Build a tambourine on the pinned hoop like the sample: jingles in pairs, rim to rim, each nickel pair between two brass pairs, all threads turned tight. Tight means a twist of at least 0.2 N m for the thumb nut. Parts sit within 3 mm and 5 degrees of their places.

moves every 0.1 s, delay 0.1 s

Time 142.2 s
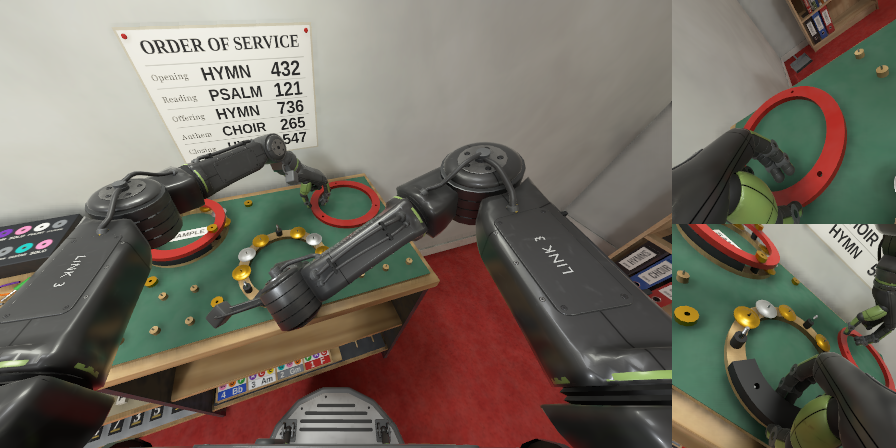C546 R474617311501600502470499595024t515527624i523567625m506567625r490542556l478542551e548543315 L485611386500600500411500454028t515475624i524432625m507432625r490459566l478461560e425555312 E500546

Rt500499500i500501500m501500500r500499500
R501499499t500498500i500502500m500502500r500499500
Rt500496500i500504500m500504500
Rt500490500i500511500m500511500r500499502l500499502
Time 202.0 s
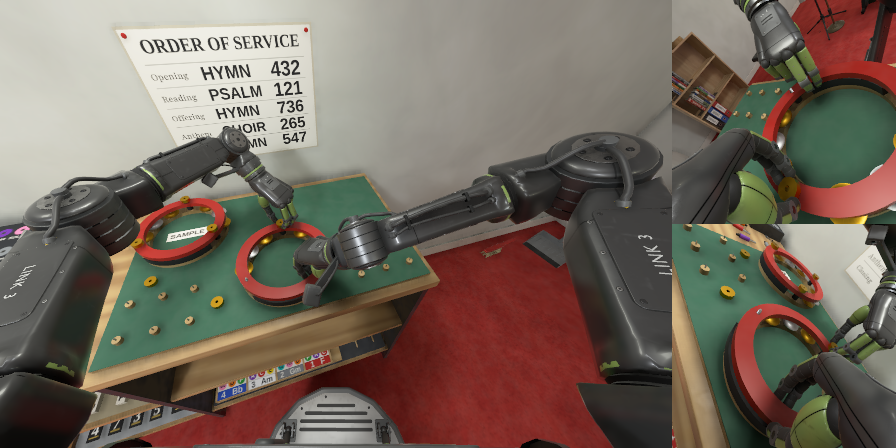C546 R487613320501600504420498560021t515529624i523566625m506564625r490543556l478542551e578538311 L461608362500600500412500548019t514470624i524436625m506435624r490457555l478458551e411554307 E500546

L502498498500526501500
L501498498500509501500
hold
hold
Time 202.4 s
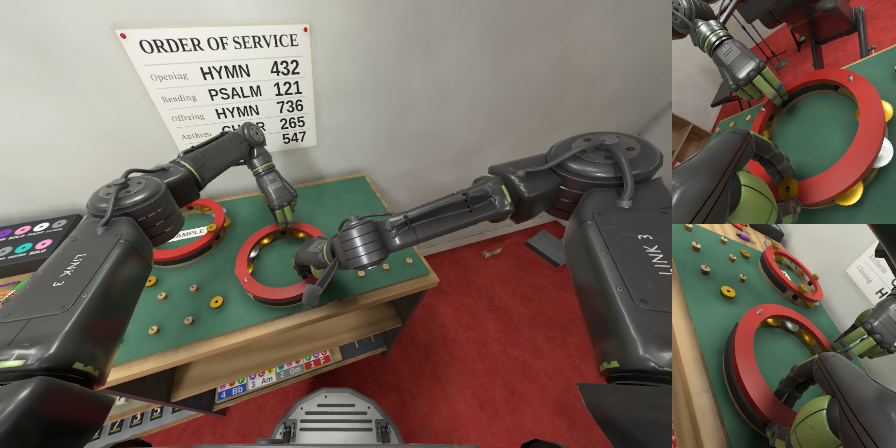C546 R487613320501600504420498560021t515529624i523566625m506564625r490543556l478542551e578537311 L462608362501600499433501574019t515471624i524437625m506436624r490457555l478458551e426555312 E500546

L500497498501498502500t500492498i500502499m500502499
L500496498501492502500t500498500i500501500m500501500
L500497499501475502500t500501500i500498500m500498500
L500498499501458502500t500503500i500496500m500496500e451497482
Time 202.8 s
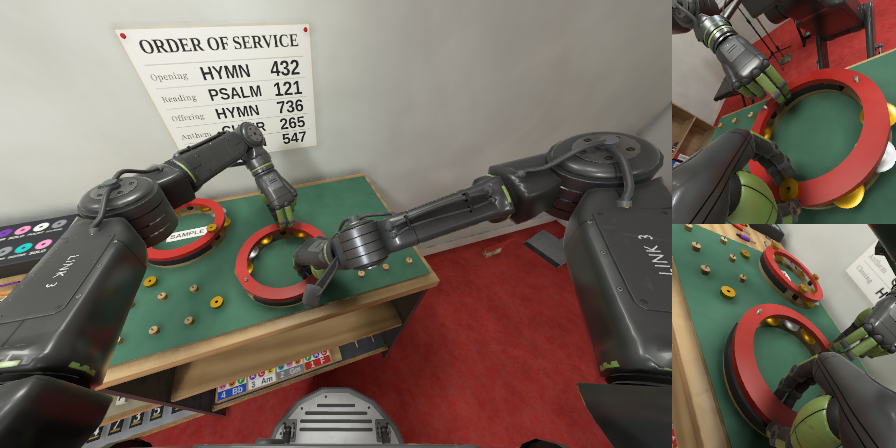C546 R487613320501600504420498560021t515529624i523566625m506564625r490543556l478542551e578537311 L462608362499600500426500567021t514472624i524437625m506436624r490457555l478458551e424554312 E500546

L499498499501450501500t501503500i500495500m500495500
L499498499501449501500i500497500
L500499500501449500500e459490475
L500499500501450500500t500502500i500498501m500499501r500502504l500502504
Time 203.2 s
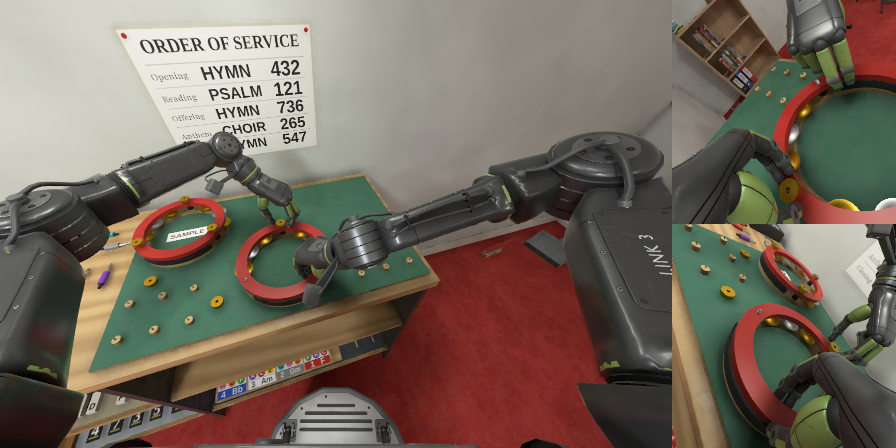C546 R487613320501600504420498560021t515529624i523566625m506564625r490543556l478542551e578537311 L462607362498600499400498500029t515475624i524432625m506431624r490457555l478458551e403553302 E500546

L500498499501456500500m500498501l500501503e478479482
L501498499501463500500i500498500r500502507l501502505
L501499499501466500500i500499500r500501504l500500503
L501499499500466500500r500500504l500500503
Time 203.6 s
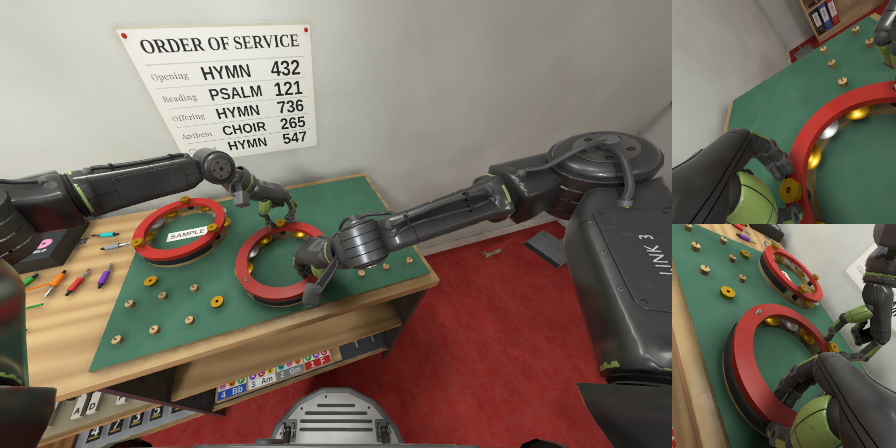C546 R487612320501600504420498560021t515529624i523566625m506564625r490543556l478542551e578537311 L461607362499600499420498440032t514477624i524430625m506429625r490459562l478460556e392545295 E500546

L501498499500467500500r500500502l500500502e505475500
L501498499500468500500r500500502
L501498500500466500500r500500502l501500501
L501499500501462500500l501500501
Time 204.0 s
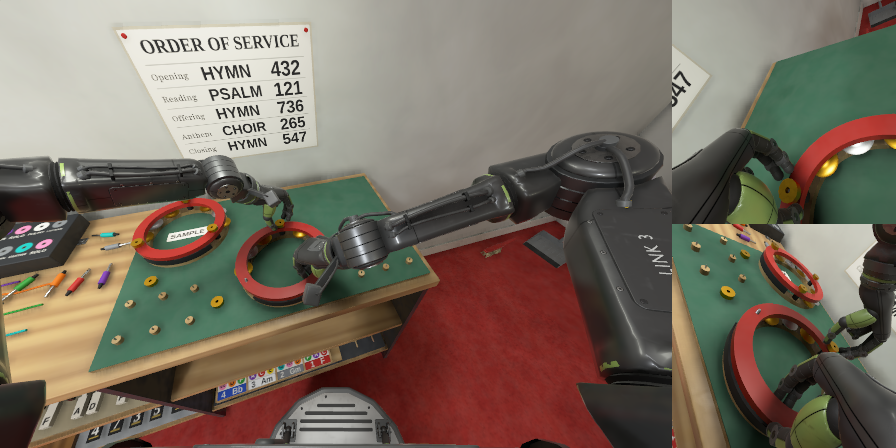C546 R487613320501600504420498560021t515529624i523566625m506564625r490543556l478542551e578537311 L461607362500600498458498409033t514477624i524429625m506429625r490459565l478460558e393536294 E500546

L501499500501459500500e518494513
L501498500500455500500r500501501l500501501
L501498500500451501500
L501499499500449501500e539497522
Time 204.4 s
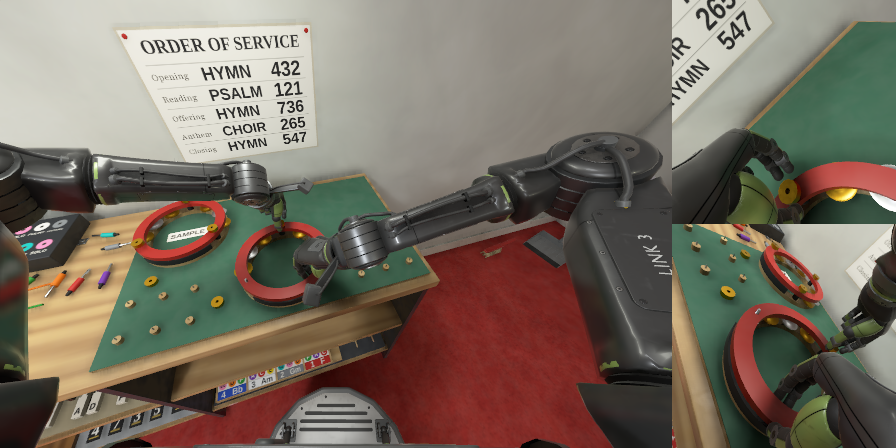C546 R487613320501600504420498560021t515529624i523566625m506564625r490543556l478542551e578538311 L461607362501600499521498402033t514477624i524429625m506429625r490460566l479461559e401534299 E500546

L500498499500449501500
L500498499500449501500
L501499498500448500500e540510517
L501499498500449500500
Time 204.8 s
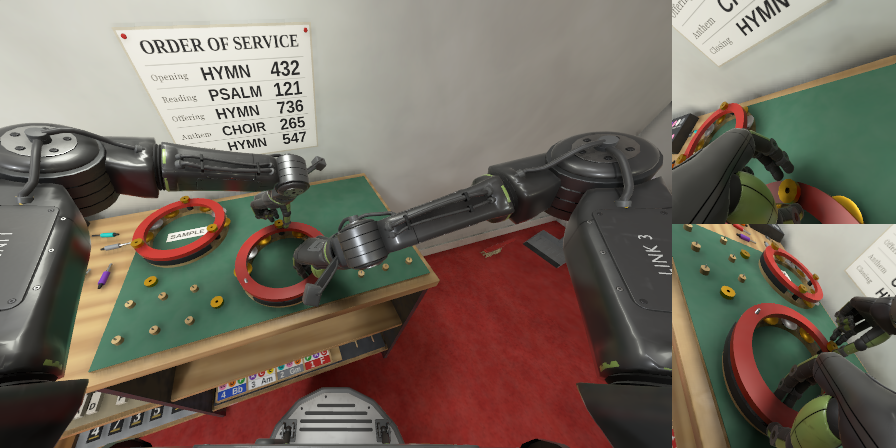C546 R487613320501600504420498560021t515529624i523566625m506564625r490543556l478542551e578538311 L461607362502600500584499445033t514477624i524429625m506429625r490460567l479461560e417534308 E500546

L501499498500454501500
L501500498499473500500
L501499499500491500500
L499499499500499500500
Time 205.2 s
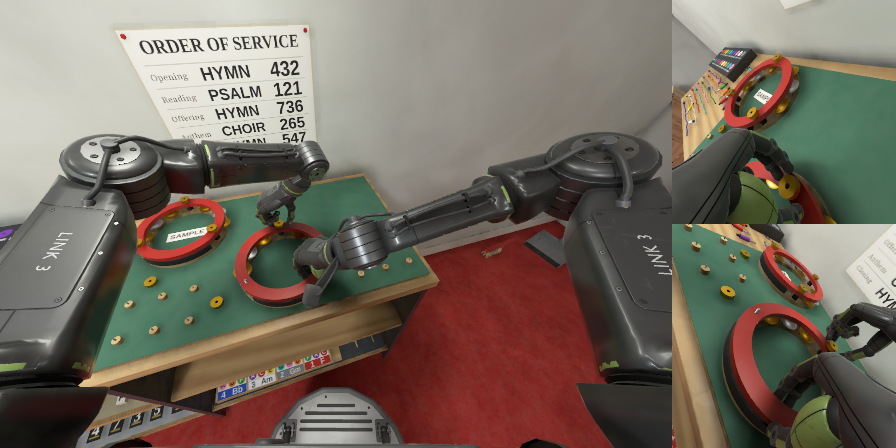C546 R487613320501600504420498560021t515529624i523566625m506564625r490543556l478542551e578538311 L461607362502600500600499496033t514477624i524429625m506429625r490460567l479461560e429540312 E500546

hold
hold
L500500499500500501500t501496500i500505500m500505500
L499501499
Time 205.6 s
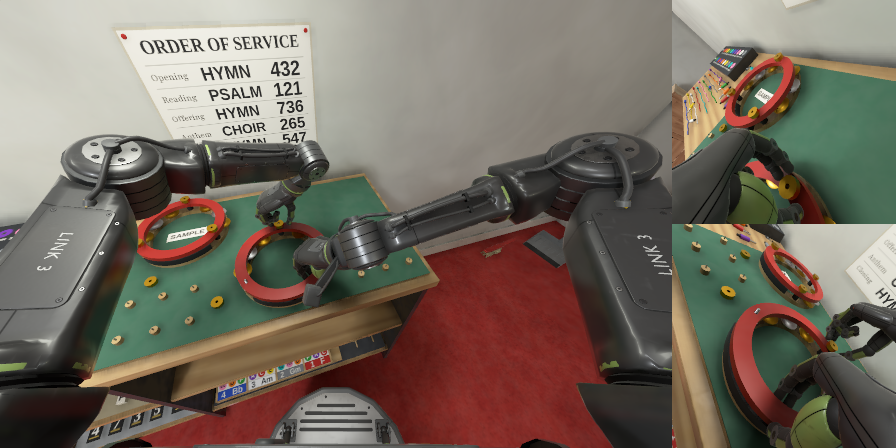C546 R487613320501600504420498560021t514529624i523566625m506564625r490543556l478542551e578538311 L461607362501600500600499496033t514477624i524429625m506429625r490460567l479461560e430540313 E500546

L499501499500500501500t500496500i500505500m500502500
Lt500497500i500505500m500499499
Lt500497500i500505500m500499500
Lt500497500i499500500m500499500
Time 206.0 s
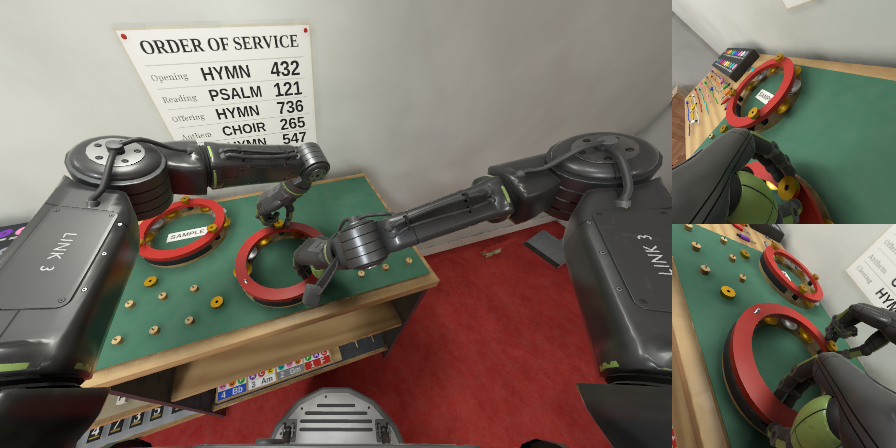C546 R487613320501600504420498560021t514529624i523566625m506564625r490543556l478542551e578538311 L461608362500600500600500496024t515472624i524435626m506431625r490460567l479461560e430540313 E500546

L500500499t500496500
hold
Rt500518494 Lt500501500i500502500m500501500
L500499499500504500500t501492497i500507498m500505498r500499498l500500499
L500500499500521500500t501487496i499509498m500507498r500500497l501500497e489490496
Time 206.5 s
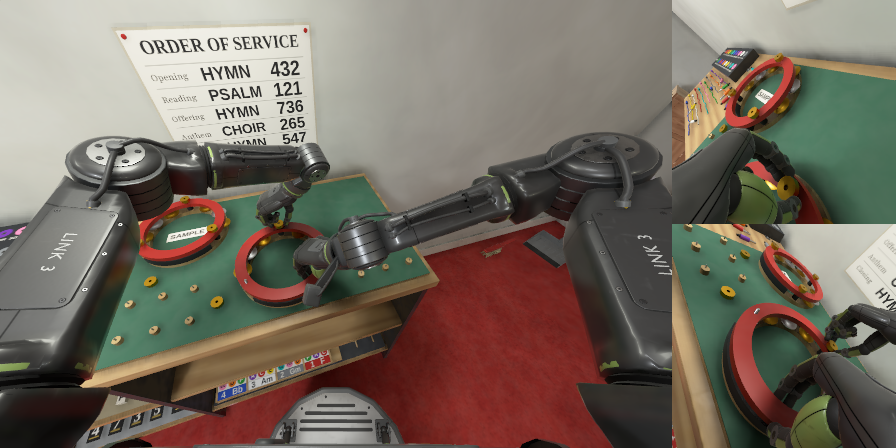C546 R487613320501600504420498560021t515529624i523566625m506564625r490543556l478542551e578538311 L461608362500600500600500496022t515470624i523435626m506431625r490460567l479461560e430540313 E500546

L500500499500539500500r500500497
L499499498500547500500t501486496i499508498m500506498r500500497l501499497
L499499498500548499500t501483494i499510496m500507497r500500497e463490486
L499499499500548499500t501479492i499511496m499508497r500500497l500500498
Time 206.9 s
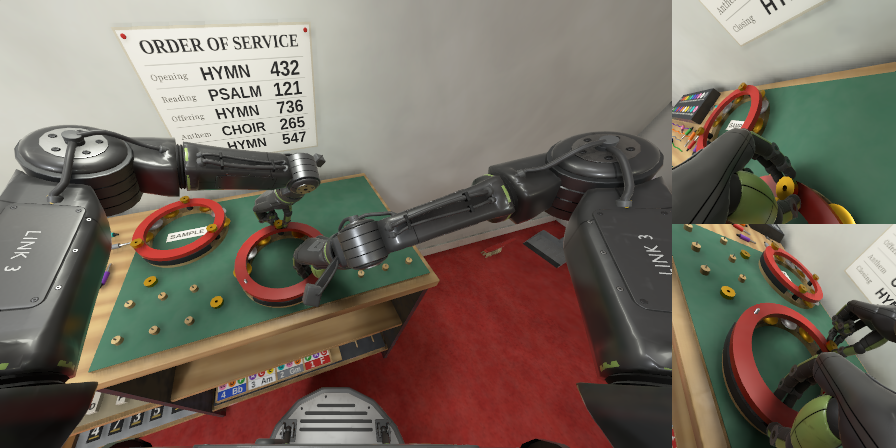C546 R487613320501600504420498560021t515529624i523566625m506565625r490543556l478542551e578538311 L461608362500600500586500448018t516468624i523437625m506434625r490460563l479461556e421535310 E500546

L499499499500549500500t501476491i498512496m499509497r500500497l500500498
L499499500500549500500t501474489i498513495m500511496r500500497l500500498e462498479
L499500500500548499500t501473489m500511496r500499497l500499498
L499500500500547499500l500499498
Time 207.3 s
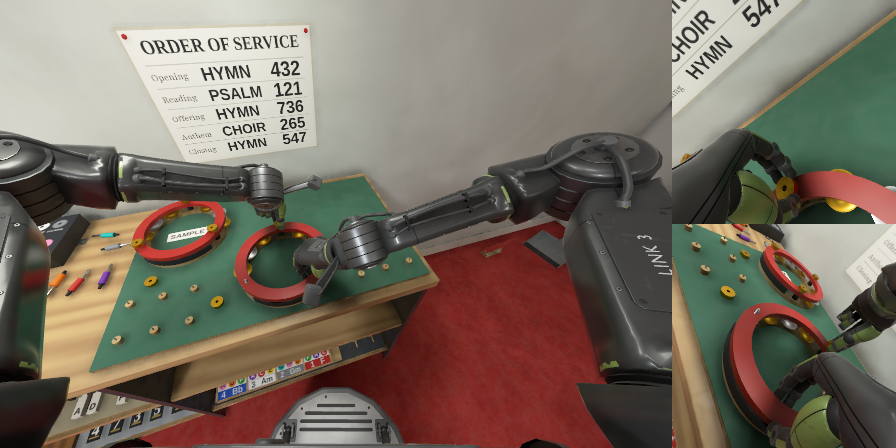C546 R487613320501600504420498560021t515529624i523566625m506565625r490543556l478542551e578538311 L461609361500600500528500404016t517468624i524438625m506435624r491460559l479460554e404533302 E500546

L499500501500545499500t500473488m500510496e478499483
L499499501501529499500r499499499l500499499
L499498502501510500500
L500499502t495475489r499499499l500499499
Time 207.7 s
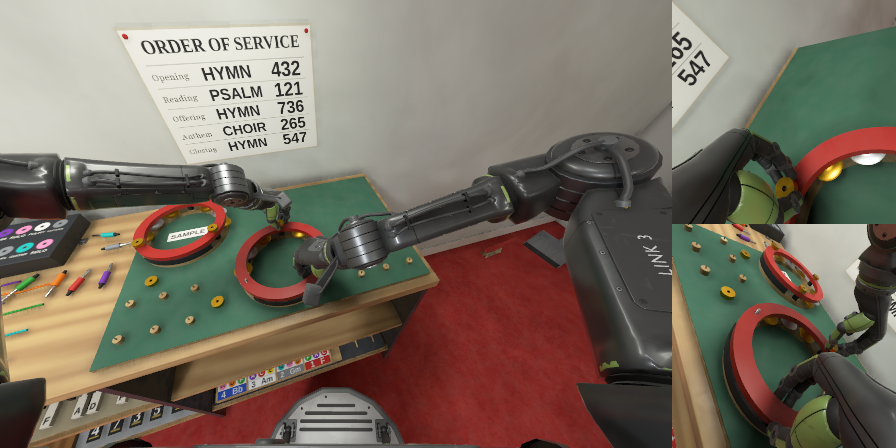C546 R487613321501600504420498560021t515529624i523566625m506565625r490543556l478542551e578538311 L461609361500600500468500405014t520466623i525440624m505435624r490459557l478459552e395533295 E500546

hold
hold
hold
L500499501499509500500t493475489i497511496r500499499e500497499
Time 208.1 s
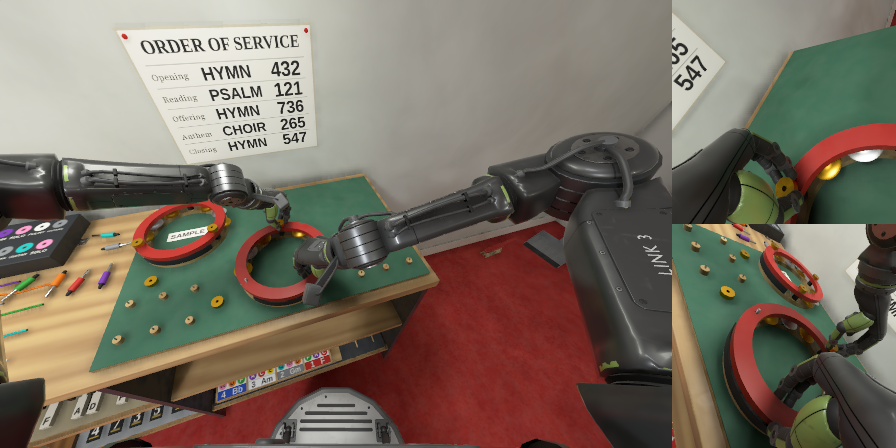C546 R487613321501600504420498560021t515529624i523566625m506565625r490543556l478542551e578538311 L461609361500600500466500406013t520466623i525440624m505435624r490458556l478458551e395533295 E500546

L500499501499520500500
L499499501500523500500
L499499501500523499500
L500499502500523499500
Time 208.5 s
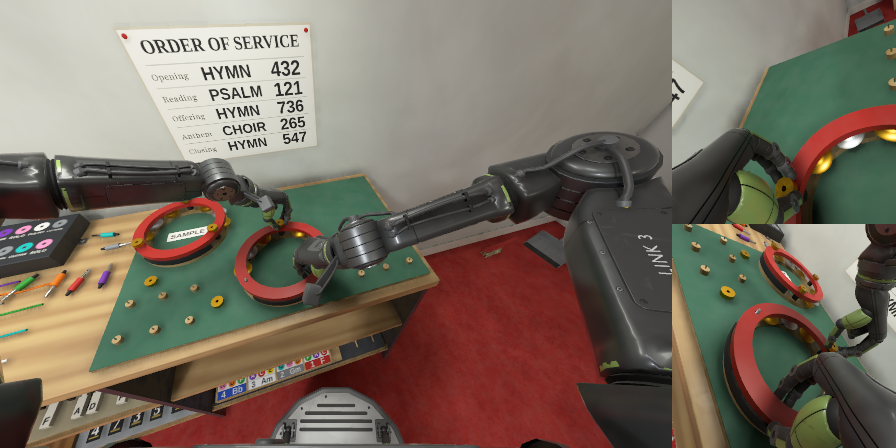C546 R487613320501600504420498560021t515529624i523567625m506565625r490543556l478542551e578538311 L461608361500600500442500419014t520466623i524440624m505435624r490457556l478458551e394533294 E500546

L500499502500522499500t492475489
L500499501500514500500
L500499501500505500500
Lt490476489m501511495
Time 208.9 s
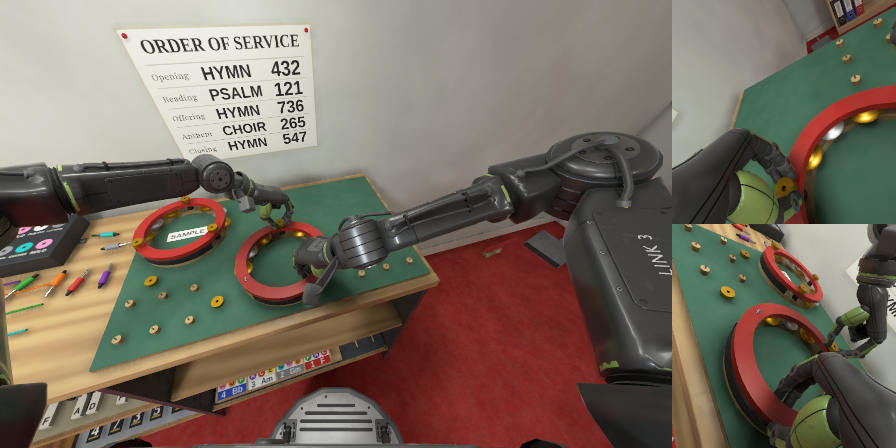C546 R487613320501600504420498560021t515530623i523567625m506565625r490543556l478542551e578538311 L461608361500600500423500436014t520466623i524439624m505435624r490457556l478458551e392539293 E500546

hold
hold
L500499501500510500500
L500499501500518500500t489475489
Rt501517495 L500499502500513500500t489476489i498509497
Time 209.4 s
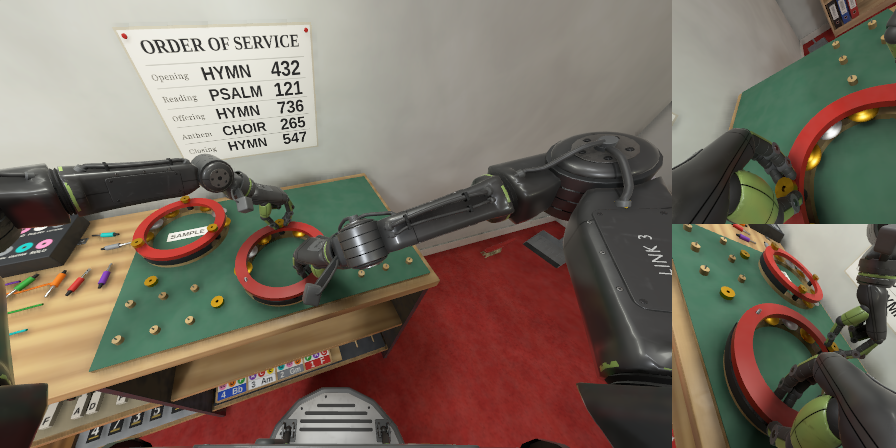C546 R487613321501600504420498560021t515530623i523567625m506565625r490543556l478542551e578538311 L461608361500600500419500441013t519465623i524441624m506434624r490457556l478458551e392541294 E500546

Li499506498m500513495
Rt501515495i499488497m499489496 L499498502t492479490i500501500m499515494
L499498502
hold
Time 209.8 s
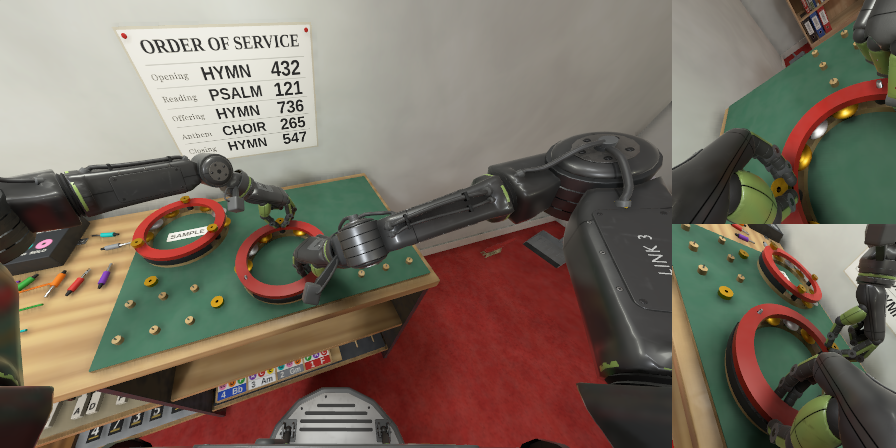C546 R487613321501600504420498560021t515531623i523568626m506566625r490543556l478542551e578538311 L461609361500600500413500451008t516462622i523446623m506432624r490457556l478458551e392543294 E500546

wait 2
R501499499500500500500 L501499499500500500500
Lt492481491m500517494
Lt493482492i499505498m500516494
hold
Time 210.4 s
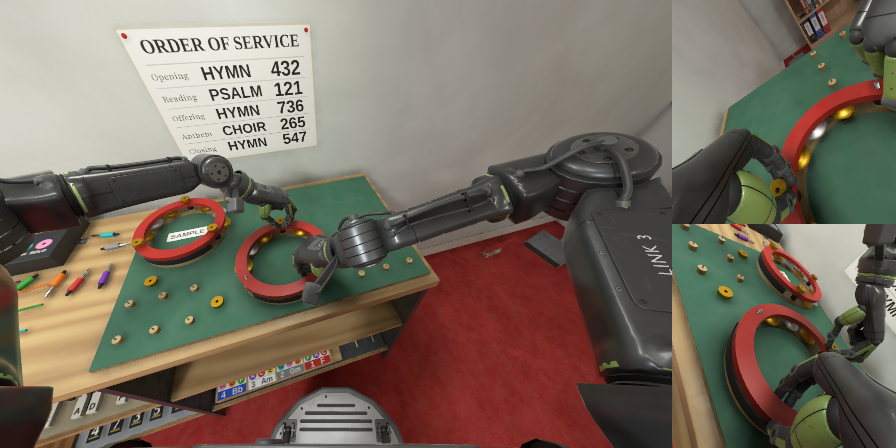C546 R487613321501600505420498560021t515530623i523568626m505566625r490543556l478542551e578538311 L461609360500600501413501452008t514462622i523447622m507432625r490457556l478458551e392543294 E500546

R501499499 L501499499500500500500
hold
Lt495480491i500503499m499518493
hold
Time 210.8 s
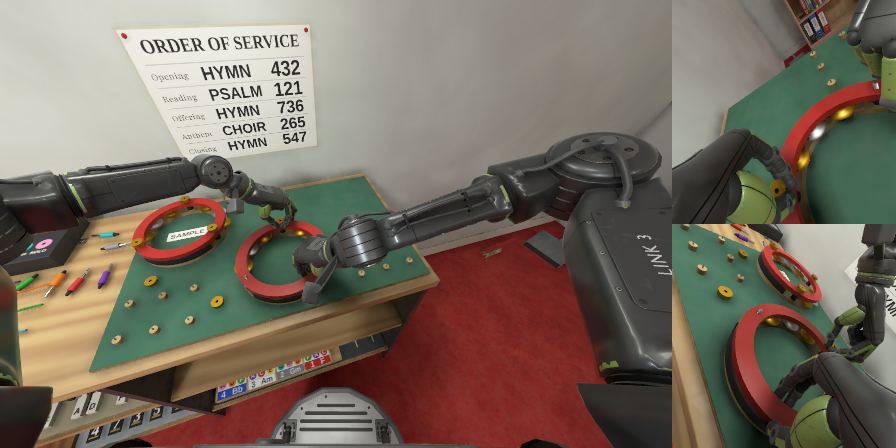C546 R487613321501600504420498560021t515530623i523567626m505566625r490543556l478542551e578538311 L462609360501600501412501452006t513462622i522451621m507432624r490457556l478458551e392544294 E500546

hold
Rt499516495 Lt499481492i499502500m498517494
Rt499514495i500490497m500491497 Lt500483493m498515495
Rt500506498i500495499m500496499 Lt500492497i500501500m499507498
Rt500499500i500501500m500501500 Lt500501500i501499500m500499500
Rt500497500i500502500m500502500 Lt500503500i501497500m501497500
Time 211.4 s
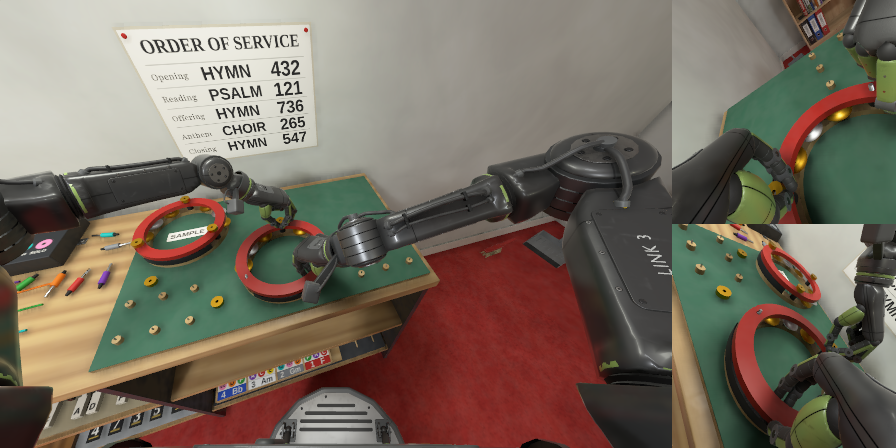C546 R487613322501600505420498560022t515530623i524568626m506566626r490543556l478542551e578538311 L462609360501600501412501452002t511460622i522453621m507434625r490457556l478458551e391544294 E500546

Rt500495501i500504500m500504500 Lt499504500i501495500m500496500
Rt500490500i500508499m500509499r500499502l500499501 Lt500515501i501483503m500489500r500501502l500501501
Rt500491500i500508499m500509499r500498506l501498505 Lt502519502i501481504m499487500r500502506l501502505
Ri500503500m500505500r500499504l500499504 Lt503514502i501484503m498488500r500501504l500501504
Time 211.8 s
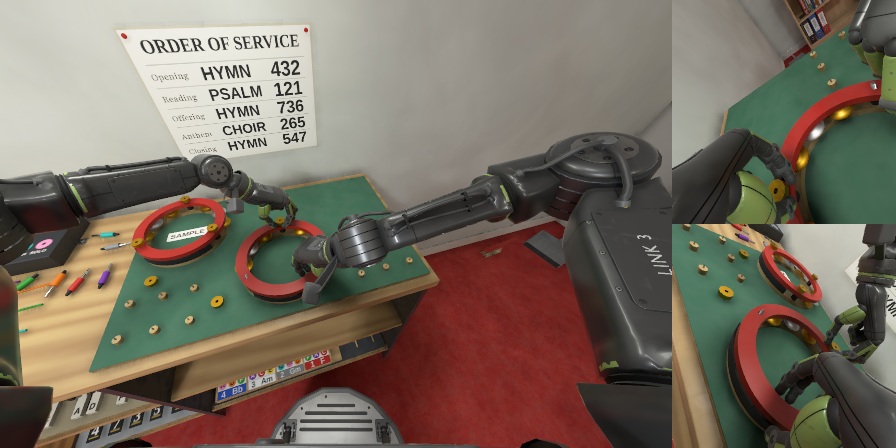C546 R487613321501600504420498560037t515522624i524576625m506574625r490543557l478541552e578538311 L461609360501600501412501452023t511471623i523441623m508426625r490458557l478459551e392544294 E500546

Rt500497501r500497504l500499503 Lt503505501i500491501m498492500r500502504l501502504
Rt500498501i500498500m501499500r500498504l500500502 Li500495501m499496501r500501505l501502503
Li500496501m500500501l501501504
Rl501500502 Lt501499500i500498500m501507500r500499503
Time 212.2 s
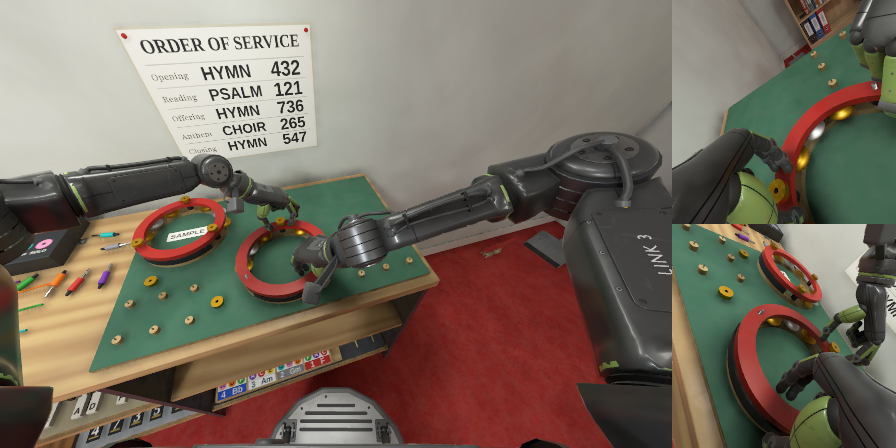C546 R487613321501600504420498560044t515518624i524577625m506577625r490540563l478540556e578538311 L461608360501600501413501452043t514480624i524428625m506416625r490460564l479462557e392544294 E500546

Rr500500502 Lt501490498i500504499m500504499r500499500l500499501
Rl500500502 Lt502479495i499510498m500508498r500499498l500499498
Lt503473492i499514497m500510498r500500497l501500497
Rr500501501 Lt499510502i500495501m500502501r500501502l500500501
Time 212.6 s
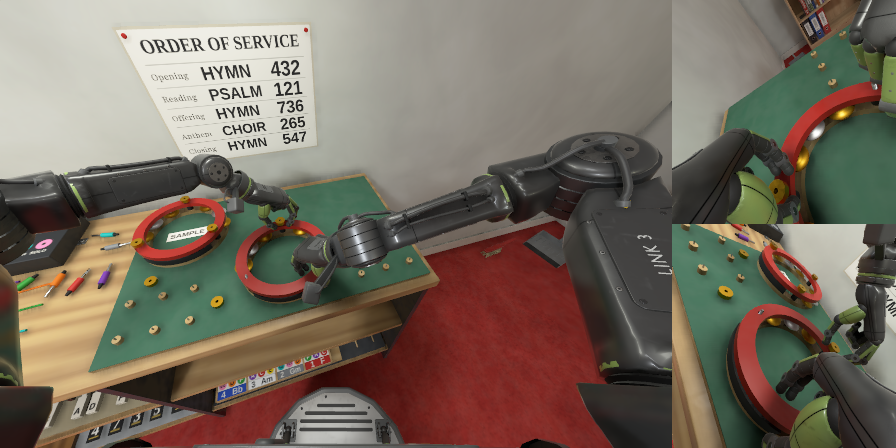C546 R487613321501600504420498560044t515517625i524576625m507576625r490540565l478540559e578538311 L461609360501600501413501452020t516465621i523435624m506424624r490459564l479461558e392544294 E500546

R501497498 L499492501499499501500m500501502r500500502l500500502
R501495496l501499501 L497485503499498501500t498521505i501490502r500500502l500500502
R501494496 L494483502500490500500t500508501r500500501
R501493498 L490485498500477500500t500502500
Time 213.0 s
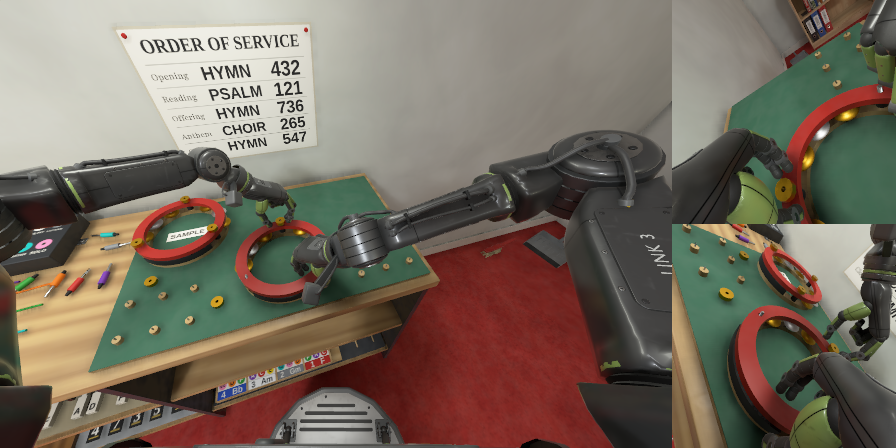C546 R487611320501600504420498560044t515517625i524576625m507576625r490540566l479539560e578537311 L460605361500600500414500448037t515479625i524427625m506427625r490460565l479461559e392542294 E500546

R499492499 L486488496500469500500e492473486
R497491499500499500500 L486491495501466500500e495474488
R495491500 L485494495500465500500e498480491
R493490501499499500500 L485496496500466500500e496493493
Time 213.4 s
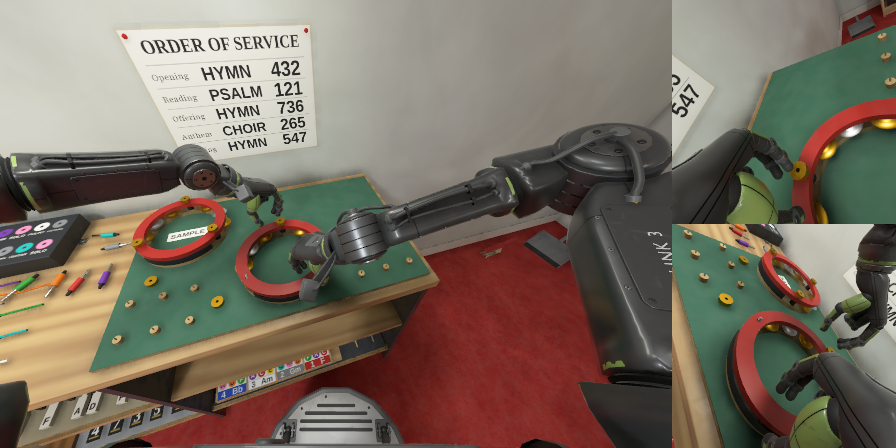C546 R486608320501600504419498559044t515517625i524576625m507576625r490540566l479539560e578535311 L454601360500600500447500415038t515480624i524427625m506427625r490460566l479461559e388533288 E500546

R492490501499498500500 L484497496500466500500e497502497
R491490501 L484497496500465500500e499502500
R480492503499497500500 L484498495500465500500e503499503
R465494506498495500500 L485498495500466500500e507497506
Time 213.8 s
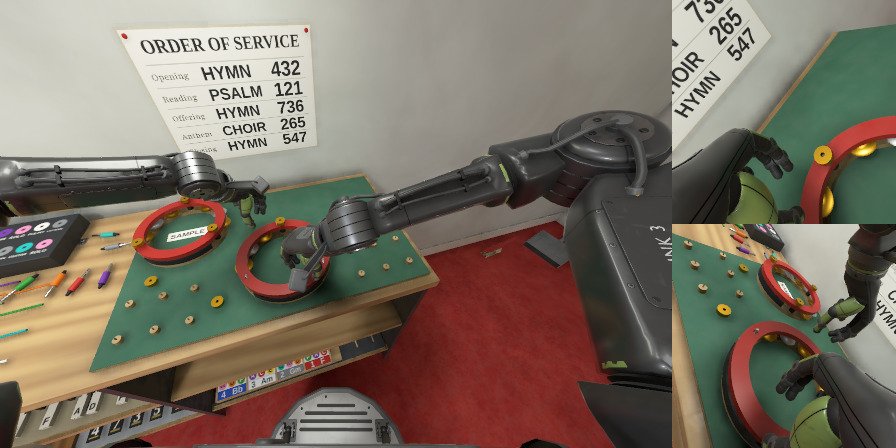C546 R481605321501600503418499557044t515517625i524576625m507576625r490540566l479539560e575532311 L446600358501600500496500400038t515480624i524427625m506427625r490460566l479461559e387531286 E500546

R460498507498495500500 L484499496500466501500e509496508
R464501505499496501500 L484499495500466501500e511496510
R474503504500497501500 L485499495500466500500e512497511
R483502502500497501500 L486499495500466500500e512498511
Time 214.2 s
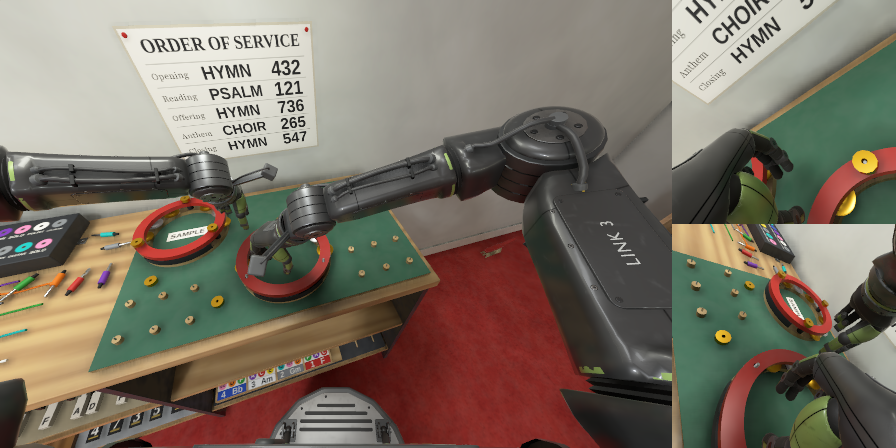C546 R465604324501600500414501551044t515517625i524576625m507576625r490540566l479539560e560532313 L439600357501600501546500411038t515480624i524427625m506427625r490460566l479461559e390530289 E500546

R491501501 L485499495499466500500e513499512
L485499495499466500500e512500511
L485500495500466500500e512502511
L484501495500466501500e511503510
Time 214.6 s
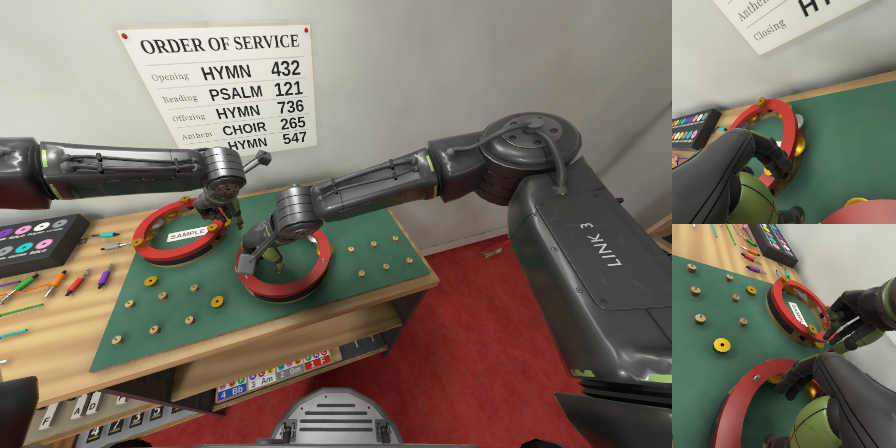C546 R461605325501600500413500549044t515517625i524576625m507576625r490540566l479539560e556533314 L432600355501600500585499447038t515480624i524427625m506427625r490460566l479461559e395529293 E500546

L484501495499466501500e511504510
L484501495499467500500e510504509
L486501496500468500500e510502508
L487501496500471500500e508503507
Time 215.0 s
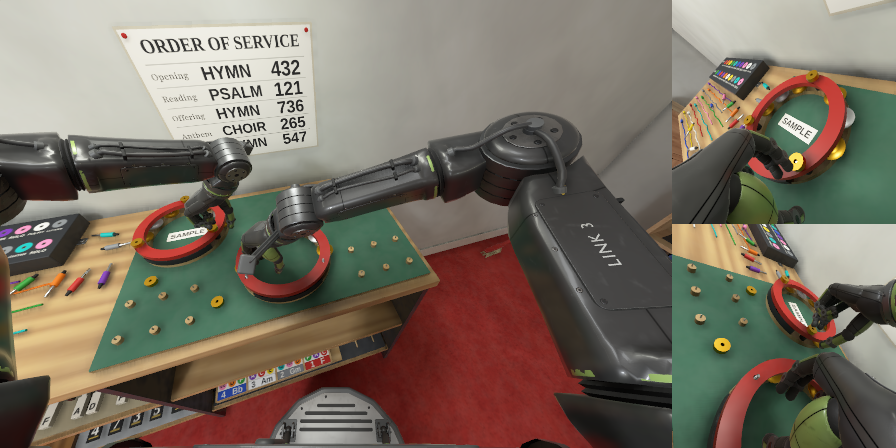C546 R461605325500600500413500549044t515517625i524576625m507576625r490540566l479539560e556533314 L424601353501600500600499496038t515480624i524427625m506427625r490460566l479461559e399530297 E500546

L492501497500481500500e505502504
L497499498500493500500e502502502
hold
hold
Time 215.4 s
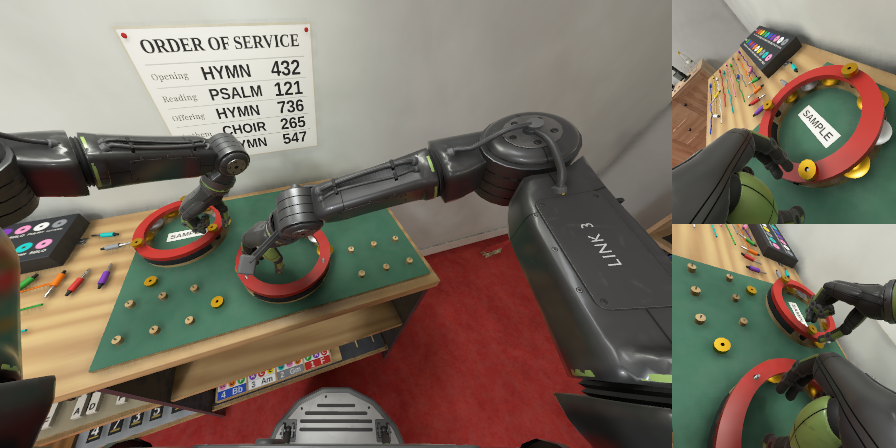C546 R461605325500600500413500549044t515517625i524576625m507576625r490540566l479539560e556533314 L421602352502600500598498519038t515480624i524427625m506427625r490460566l479461559e401531299 E500546

L501499499
R501499499 B500500506
B500500521
B500500539
B500500552
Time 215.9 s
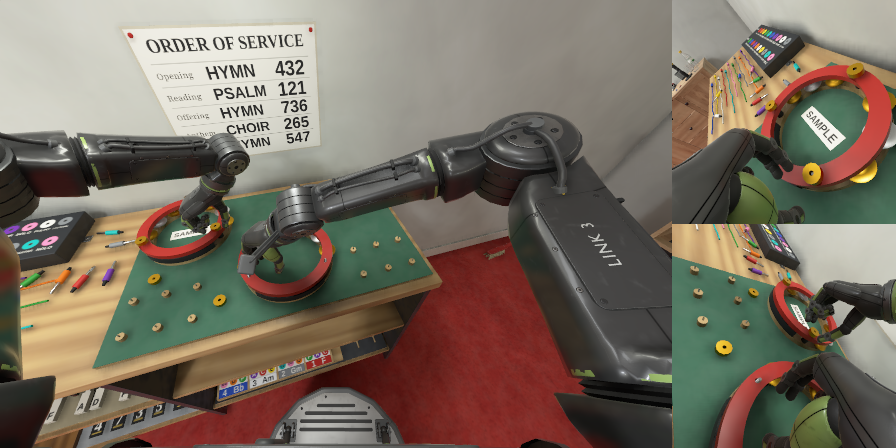C546 R461605325500600500413500549044t515517625i524576625m507576625r490540566l479539560e555533313 L421602352501600500598499519038t515480624i524427625m506427625r490460566l479461559e401531298 E500546

B500500560
B500500562
B500500557
B500500547
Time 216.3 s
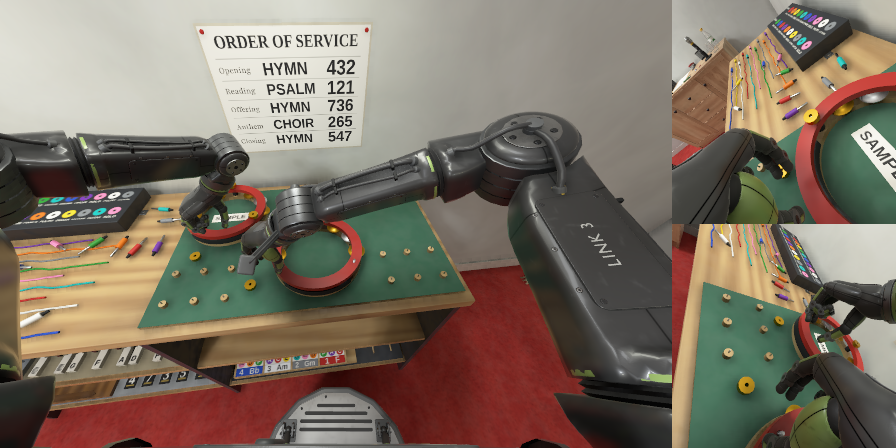C546 R461605324500600500413500549044t515517625i524576625m507576625r490540566l479539560e556533314 L421602352502600500598498519038t515480624i524427625m506427625r490460566l479461559e401531298 E500546

B500500532
B500500514
hold
hold
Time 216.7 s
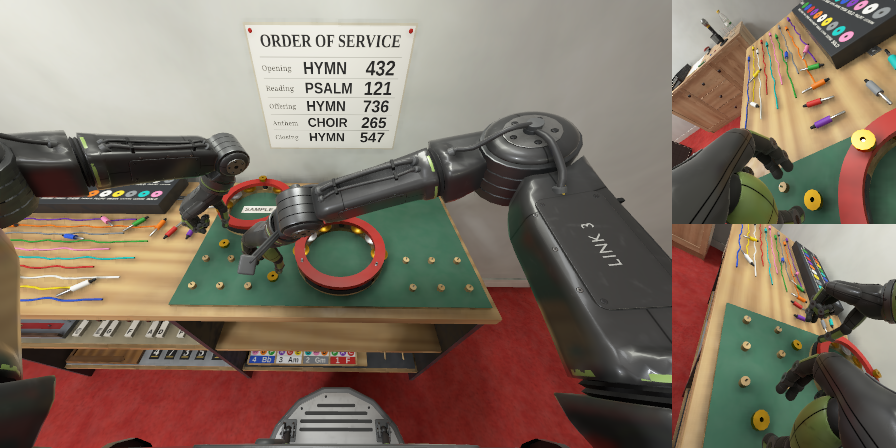C546 R461605325501600500413500549044t515517625i524576625m507576625r490540566l479539560e556533314 L421602352502600501598498519038t515480624i524427625m506427625r490460566l479461559e402531299 E500546

hold
hold
hold
R500505500t500503500i500499500m500499500
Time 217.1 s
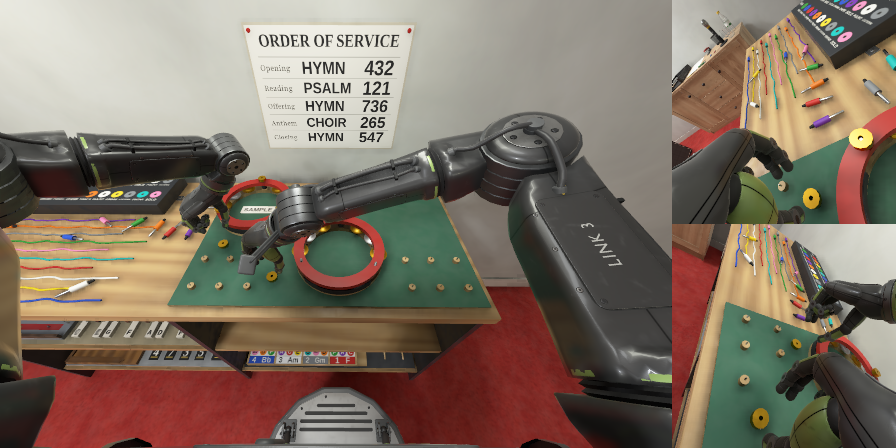C546 R461605325500600500413500549044t515517625i524576625m507576625r490540566l479539560e556533314 L421602352502600500598498519038t515480624i524427625m506427625r490460566l479461559e401531299 E500546

R500512501t501509499i500496500m500496499r500500498l500500498
R499515501t501504500i500499500m500498500r500500499l500500499
R499515501t501510498i500495499m500495499r500500498l500501498
R500516501t500497500i500499500m500500501r500500501l500500501
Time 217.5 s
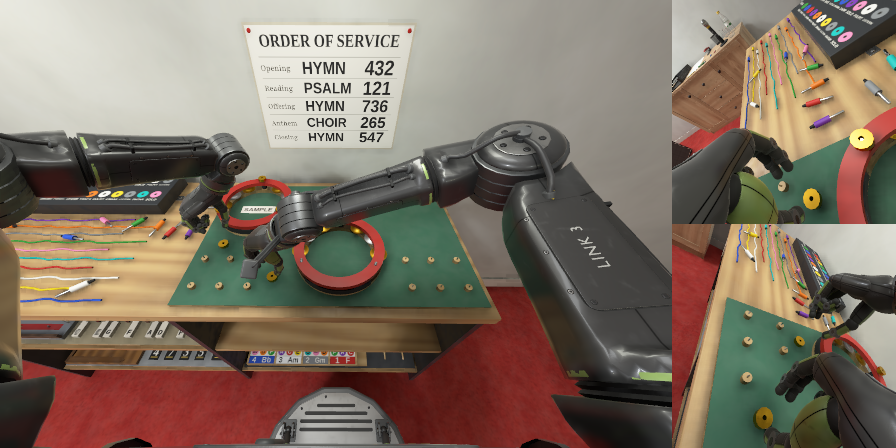C546 R461610325501600500413500549035t515523624i523574625m507574625r490540565l479539559e555537314 L421602352502600500598498519038t515480624i524427625m506427625r490460566l479461559e401531299 E500546

R501516499500500501500
R501513499t499494501
R501511499
R501508499
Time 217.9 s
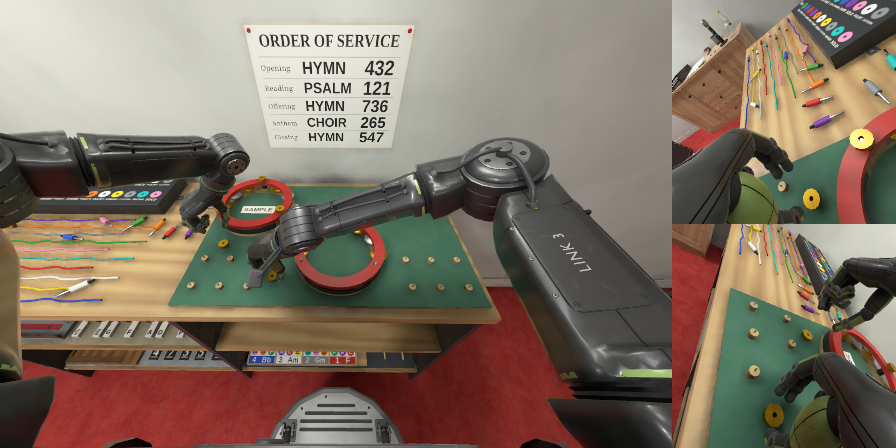C546 R460617326500600500413500549037t515521624i524573625m507573626r490540566l479539560e554542315 L421602352502600500598498519038t515480624i524427625m506427625r490460566l479461559e401531299 E500546

R501504499
hold
hold
R501499499
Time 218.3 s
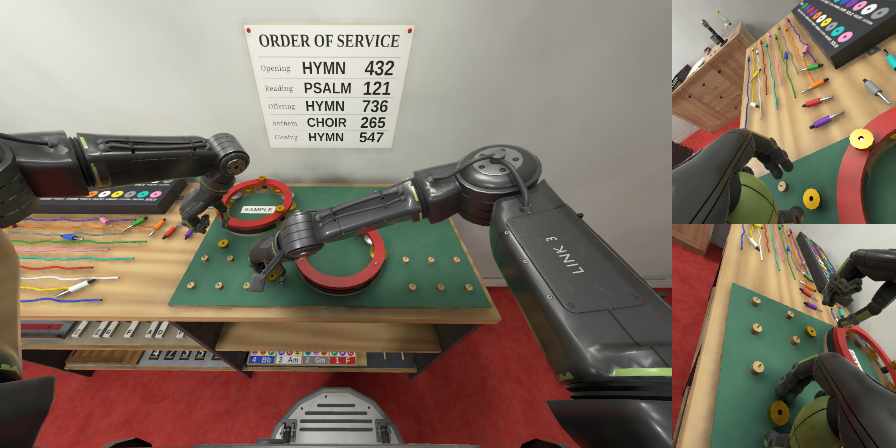C546 R460620326500600500413500549038t515520624i524573625m507574626r490540566l479539560e554544315 L421602352502600500598498519038t515480624i524427625m506427625r490460566l479461559e401531299 E500546

hold
Rt500507500i500495500m500493500
Rt500513500i500489500m500487500
Rt500512500i500489500m500488500
Rt500503499i500499500m500498499
Rt500505498i500501499m499498498r500500498l500500499
